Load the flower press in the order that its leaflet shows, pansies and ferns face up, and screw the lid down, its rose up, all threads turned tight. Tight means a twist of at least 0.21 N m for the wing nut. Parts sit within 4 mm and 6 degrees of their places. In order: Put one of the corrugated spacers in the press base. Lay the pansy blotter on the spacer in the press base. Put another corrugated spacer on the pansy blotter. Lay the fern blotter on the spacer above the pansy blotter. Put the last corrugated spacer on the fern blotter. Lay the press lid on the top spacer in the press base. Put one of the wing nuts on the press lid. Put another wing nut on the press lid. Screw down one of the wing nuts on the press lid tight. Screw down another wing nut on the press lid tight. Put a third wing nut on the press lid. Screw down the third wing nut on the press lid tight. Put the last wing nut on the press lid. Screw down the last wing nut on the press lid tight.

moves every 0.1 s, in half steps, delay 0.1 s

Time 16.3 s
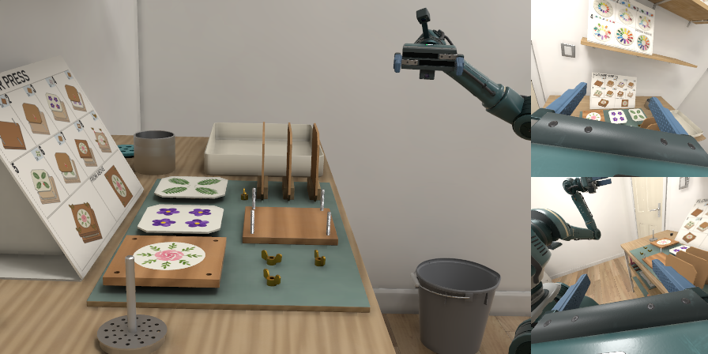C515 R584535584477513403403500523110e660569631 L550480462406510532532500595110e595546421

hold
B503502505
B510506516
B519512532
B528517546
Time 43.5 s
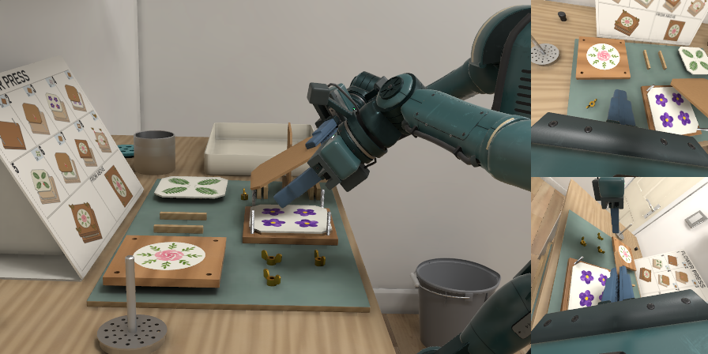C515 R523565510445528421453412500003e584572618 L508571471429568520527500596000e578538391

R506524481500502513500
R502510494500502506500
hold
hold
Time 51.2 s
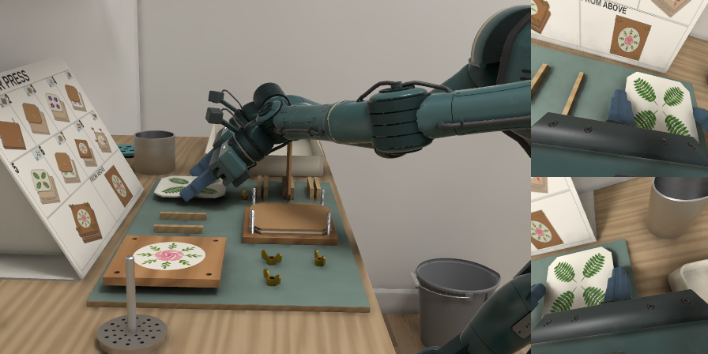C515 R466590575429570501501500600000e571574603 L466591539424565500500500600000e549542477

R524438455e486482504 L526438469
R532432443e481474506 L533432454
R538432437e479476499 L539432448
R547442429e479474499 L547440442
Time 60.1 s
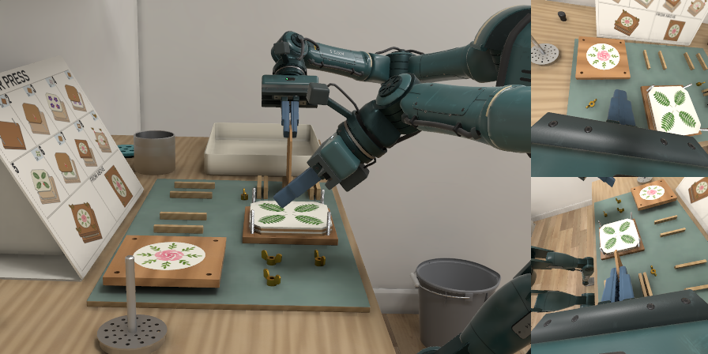C515 R514563555500564423400500501003e580544631 L508571471429568520526500596000e576526391

R505432487499500508500
R510448465500500525500
R513472443501500540500
R516492434499500546500
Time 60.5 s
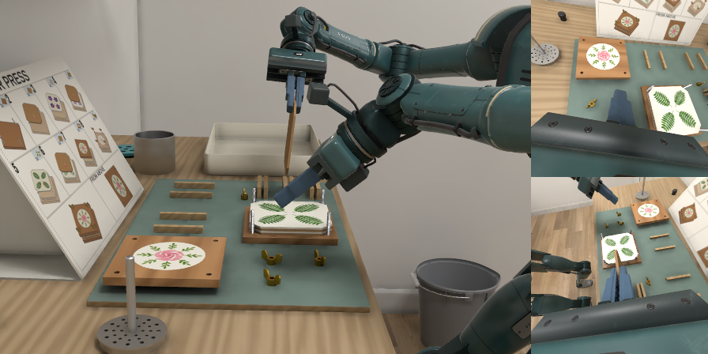C515 R516551550491564424401487501003e579540632 L508571471429568520526500596000e576526391

R516504434499500546500
R514512433499500546500
R515518431500500549500
R514522433500500549500
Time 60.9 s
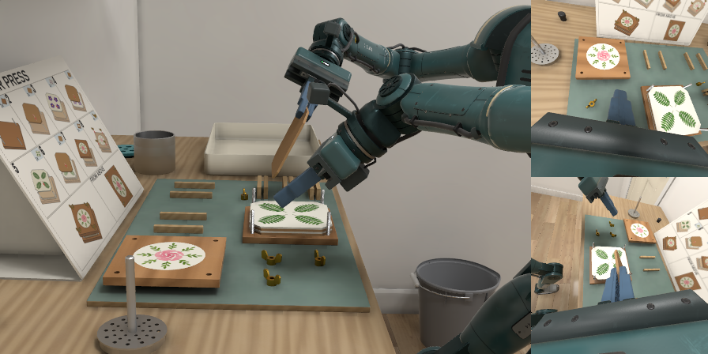C515 R519553535469557424412453501003e581542633 L508571471429568520526500596000e576526391

R514526433498500548500
R512534432499500546500
R511540432501500547500
R507542435501500547500
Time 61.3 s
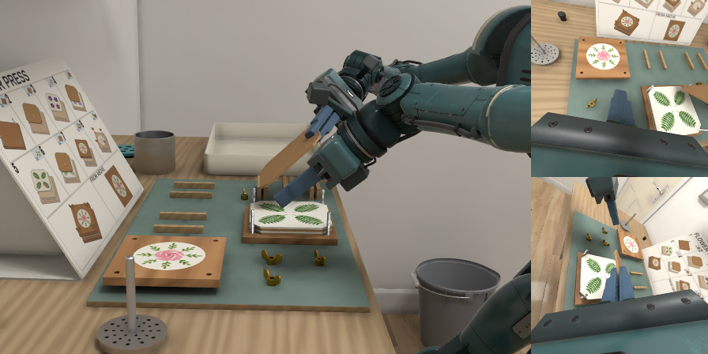C515 R522560520451542424434425500003e580550629 L508571471429568520526500596000e576526391

R507542441500500544500
R507532456499500534500
R503522472500502523500e520562465
R501512485e516540478
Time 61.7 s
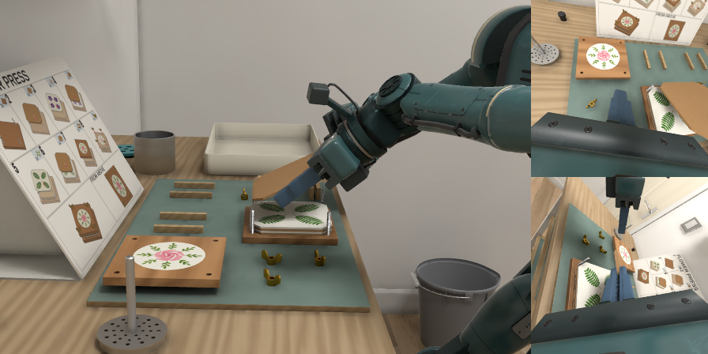C515 R524568508441526423459409501003e581568620 L508571471429568520526500596000e576526391

R499504497501500504500
hold
R500502500500500500500
R500500500
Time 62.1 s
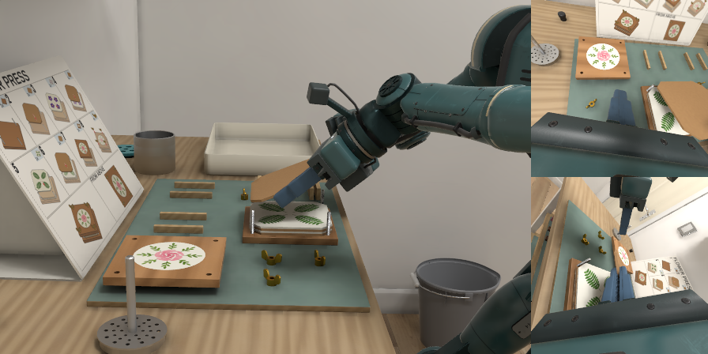C515 R524569507440524424462408500003e583573617 L508571471429568520526500596000e576526391

hold
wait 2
R498508499499500502500
R498518499500500506500e520524492
R499528497500500506500e530534487
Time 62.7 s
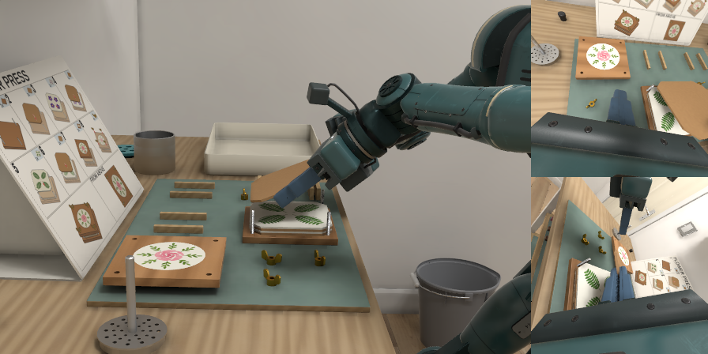C515 R523569507440524424462407501003e583573617 L508571471429568520526500596000e576526391

R498532499e530534485
R500532500e530530487
R500530500e525526488
R500516500499502502500
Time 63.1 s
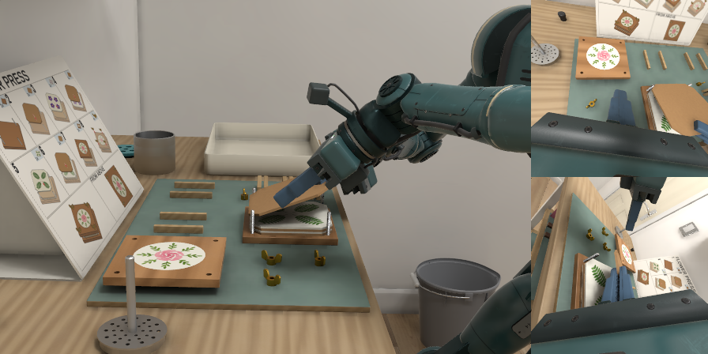C515 R523576507439522424465406501003e590580614 L508571471429568520526500596000e576526391

hold
hold
hold
R500498500500498500540
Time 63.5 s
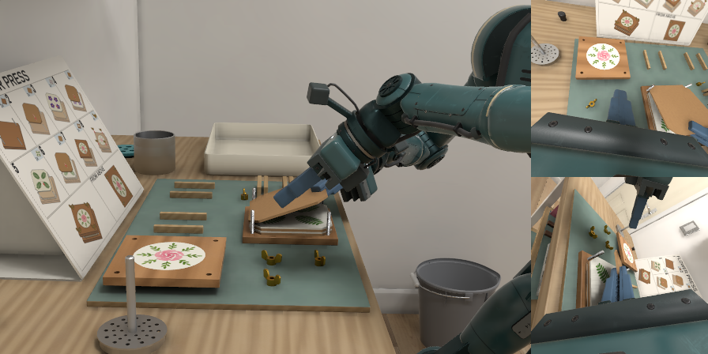C515 R523578507439522424466406501003e592583613 L508571471429568520526500596000e576526391

R500498500500498500540e501502498
R500500500500500500540e507510492
R504500501500500500540e511510493
R508498501500500500534e513510494
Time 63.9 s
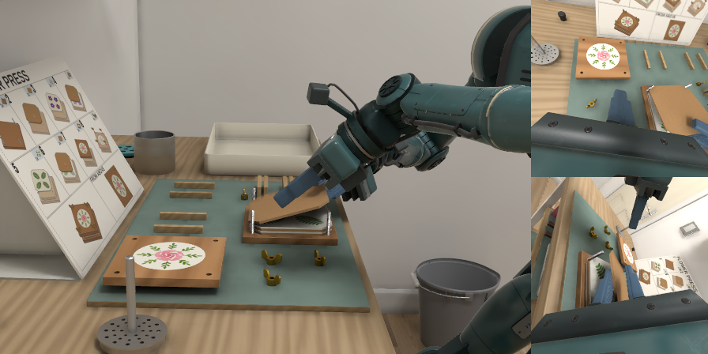C515 R523578507439522424466406501026e593584612 L508571471429568520526500596000e576526391

R513500500e517512493
R522500499e527518490
R528500499e534522488
R530500500e534520488
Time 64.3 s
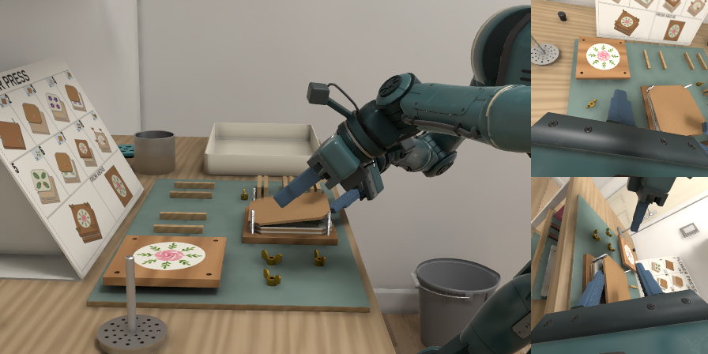C515 R527578507439522424466406501056e597586611 L508571471429568520526500596000e576526391

R527498501e530516491
R521500501e526512492
R513500500e520510492
R507500498e510506495
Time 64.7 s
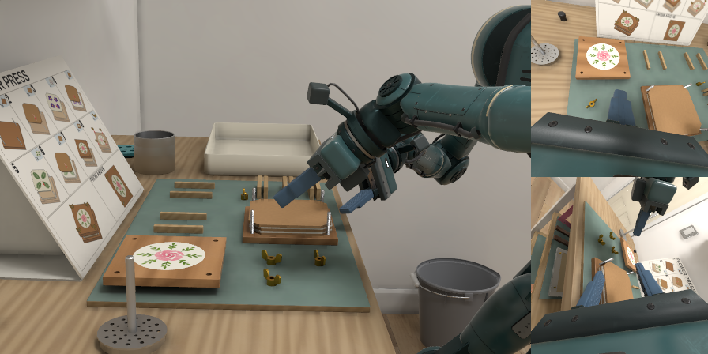C515 R532578507439522424466406501056e604590609 L508571471429568520526500596000e576526391

hold
hold
hold
R486496497496504486460e493510478 L491504495
R473488493493508472460e482520454 L483506488500498500500
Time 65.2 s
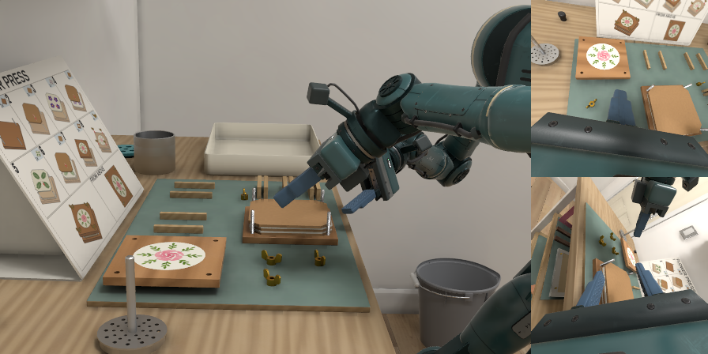C515 R532577506439523424462408502055e605592606 L507571470429568520526500596000e576526391

R465484486489510463460 L475508481500494500500
R458482486487512458460 L470510477500494500500
R455482485486514453463 L465512473499494502500
R453484484486516453500e436496445 L458514469499492502500
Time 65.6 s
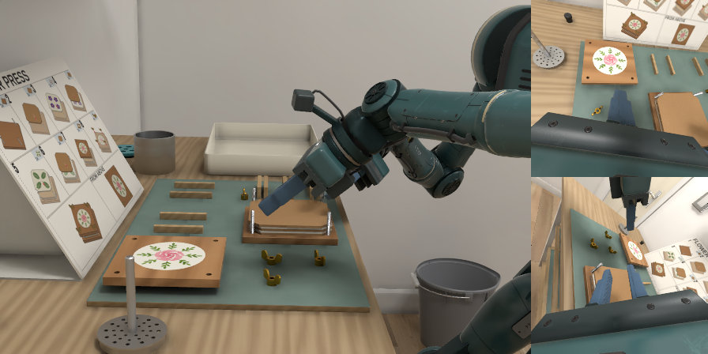C515 R524574504441533426439422513023e598594597 L502573466429568517523500597000e576527391

R453486484488520456500e438490445 L451516464501490503500
R450488485490522456500 L446520460501488503500
R449492483490524456500 L443520457499488502500
R447496482491526457500 L442518459499490502500
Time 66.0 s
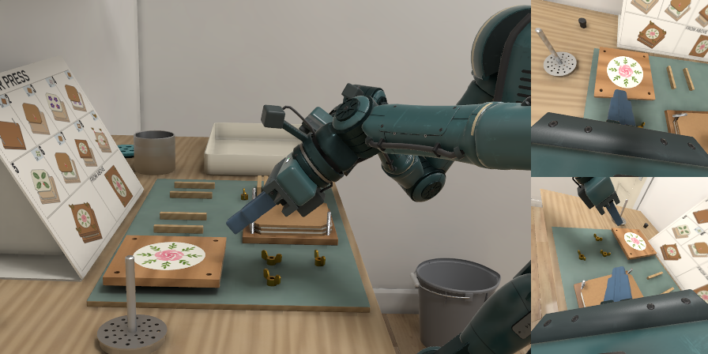C515 R512571499445549432418453533000e581592580 L489578457426567510514500599000e575529392

R444500483495530460500 L444518460500490500500
R444502485495534465500 L444518460499490502500
R444504485496538469500 L451516464501490503500
R442508484497542472500e456462462 L458514467501490503500e487502513
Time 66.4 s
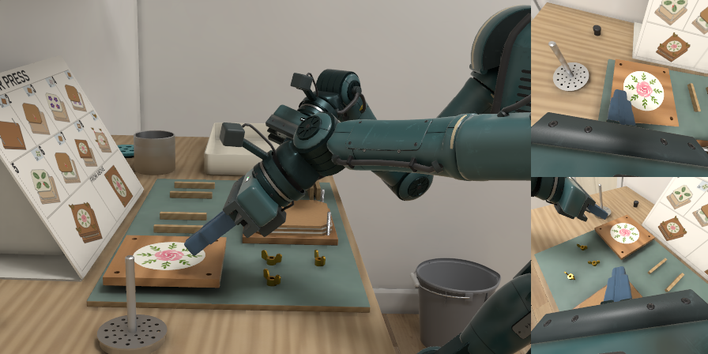C515 R501571496446560442418476552000e574587570 L478582449425566505507500600000e572531394

R442512484498544476500e452454479 L465510473499492502500
R443514489498548482500e457454483 L470508477
R444516490496550488500e463458483 L476508483500496500500
R445518488494550494500e465454486 L484506486500496500500
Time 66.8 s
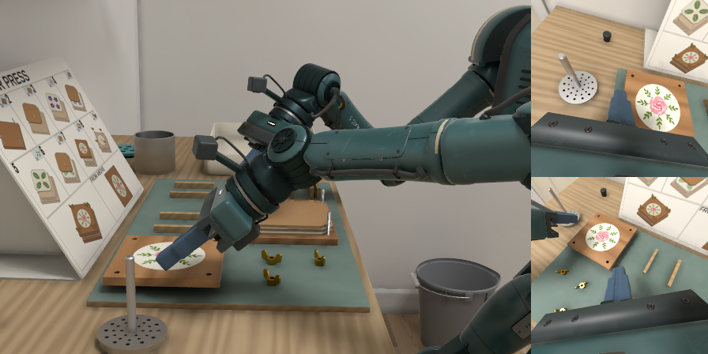C515 R488574493440569461438490578000e564578563 L470584443424566502502500600000e570532396

R445522488492550497500e459442497 L492504493
R447524488491550501500e456432500
R448526491492550506500e460430486 L500500500
R449526493491548508500e470434471
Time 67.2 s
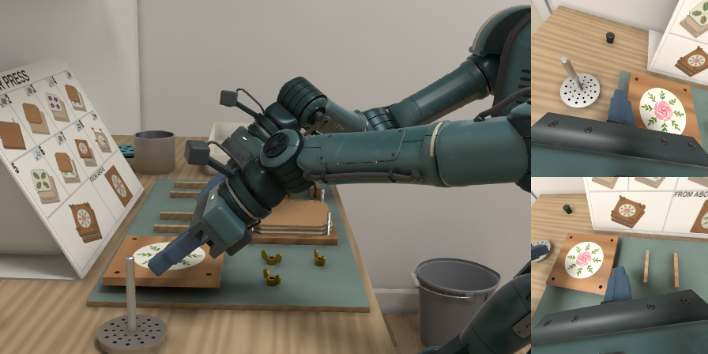C515 R476579490430569482472497596000e555565561 L468585442424566501501500600000e569532397

R460522495494540506500e482446460
R470516496494530504500e492460461
R484508497497516503500e498480476
Re500494494
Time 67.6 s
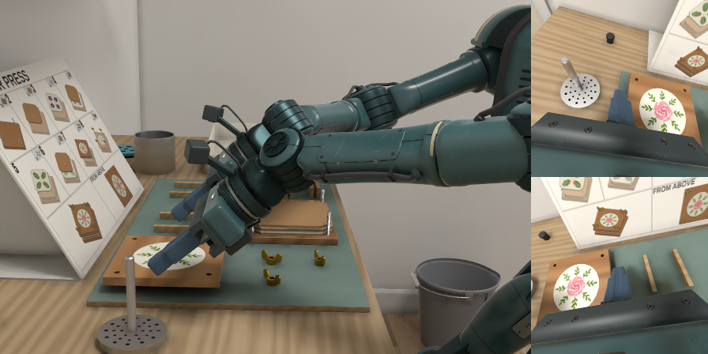C515 R468583489424565500500501600000e551553553 L468585442424565501501500600000e569532397

R500502500500500500500
hold
hold
hold
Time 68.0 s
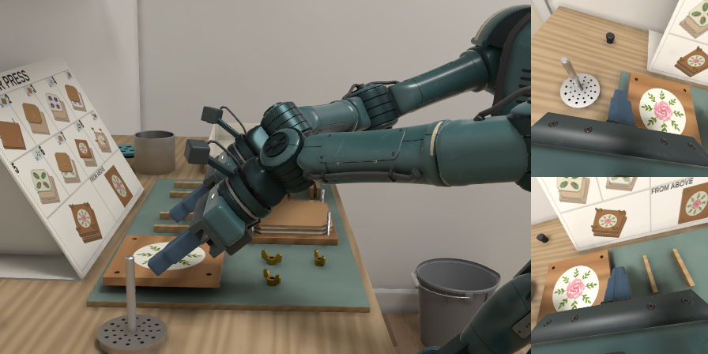C515 R467583489424565500501501600000e551552552 L468585442424565501501500600000e569532397

hold
R501512498e498498499 L499512502
R501526496e497494501 L499524504
R500534494e498492495 L498532506
R498532493e500492494 L500532506
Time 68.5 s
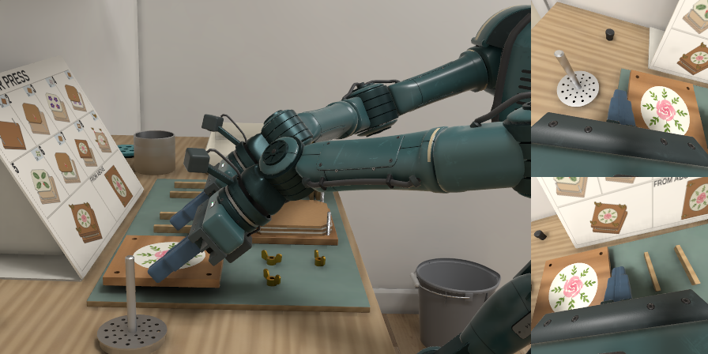C515 R468587489424565500501501600000e551552552 L468588443424565501501500600000e568533398

R499520489e499490489 L499522508
R499510489498500499500e499492489 L499508510
R501502490e499492489 L501502511
R501500490e499490489 L501500511
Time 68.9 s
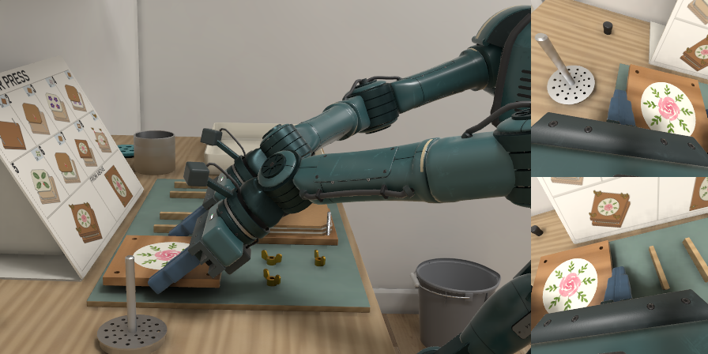C515 R467591486424565500501501600000e550550549 L468592445424565501501500600000e567535400

L500500506
hold
hold
R502484494e495486502 L502484507
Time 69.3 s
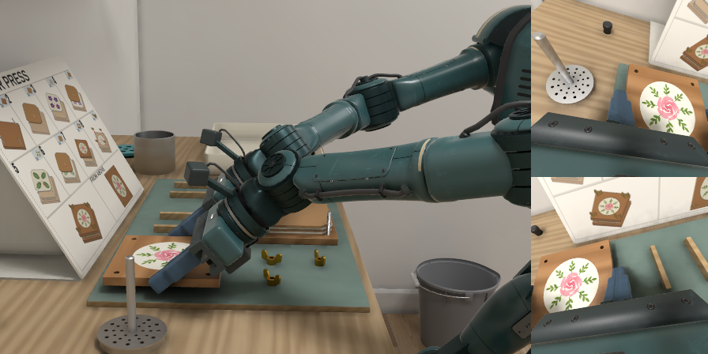C515 R467591486424565501502501600000e550549548 L468592445424565500500500600000e566535400

R504468499e487470513 L504468512
R520454515e479458544 L520454528
R539450534e476450572 L539452547
R555456550e479452586 L553456562
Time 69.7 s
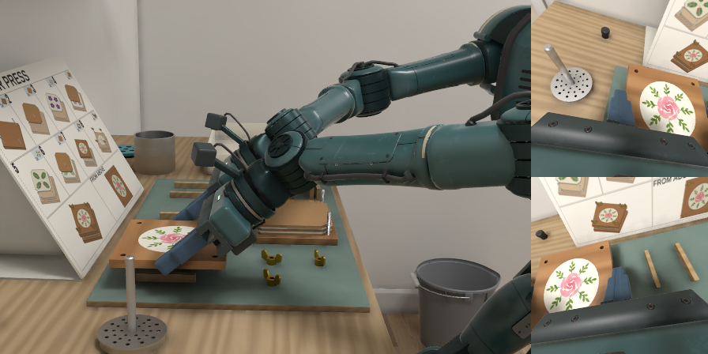C515 R470584489424565501502501600000e548543553 L471585448424566500500501600000e567533399

R564466560e488466591 L560462571
R567480565 L565476575
R566488567 L567488578
R568494567 L568496578
